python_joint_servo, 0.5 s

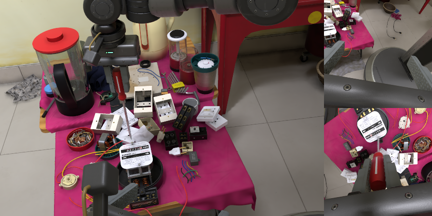R joints 9 3 22 81 -24 -92 102, 455 -373 303, 0 0 -100, 99 -16 0, 20. L joints 59 28 -103 85 -37 32 -154, 369 45 428, -45 -74 -49, -87 50 5, 110. Torso joints 772. Camera 371 296 808, -1 -75 -66, -99 8 -9
right.servo_j([0.166, 0.052, 0.376, 1.422, -0.426, -1.597, 1.783])
right.gripper.move(0.020)
left.servo_j([1.031, 0.491, -1.794, 1.475, -0.648, 0.567, -2.679])
left.gripper.move(0.110)
torso.move(0.772)

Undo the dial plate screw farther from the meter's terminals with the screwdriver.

right.servo_j([0.167, 0.049, 0.253, 1.424, 0.154, -1.596, 2.436])
right.gripper.move(0.000)
